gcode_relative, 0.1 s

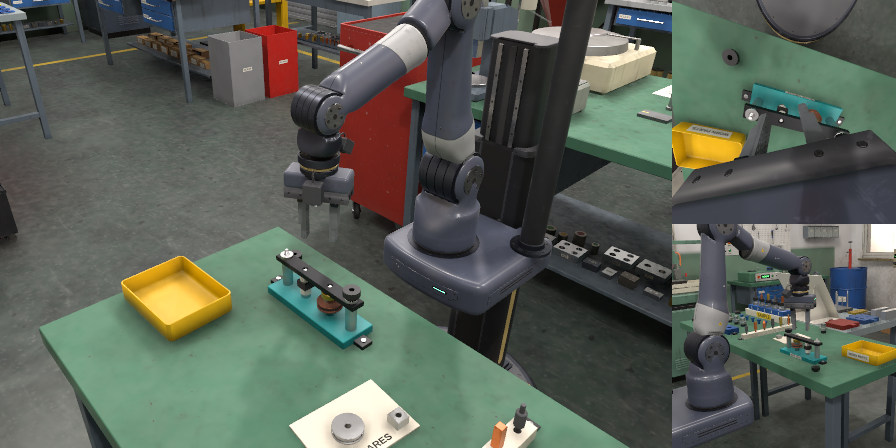R 441 5 954, 0 0 -100, -55 84 -1, 40. Base. Camera 999 660 1475, -58 -64 -51, -74 67 1

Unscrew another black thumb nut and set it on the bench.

G91 G1 X6.8 Y23.3 Z1.1 A0.2 B0.2 C-8.4 S40.3
